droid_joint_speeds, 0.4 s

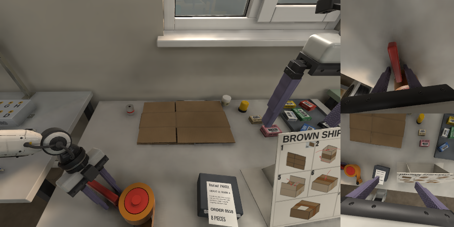R joints 127 59 -103 110 114 -101 -129, 390 -280 336, 0 0 -100, 0 -100 0, 128. L joints 91 55 -125 108 -71 50 99, 346 197 19, -20 -36 -91, 87 -49 0, 47. Torso joints 381. Base. Head 0 43. Camera 153 0 576, 73 0 -68, 0 -100 0

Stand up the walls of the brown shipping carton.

[0.00, 0.00, 0.00, 0.00, 0.00, 0.00, 0.00, 0.00, 0.05, 0.03, 0.01, 0.04, 0.01, 0.04, 0.02, 0.61, 0.000, 0.000, 0.000, 0.000, 0.00, 0.00]
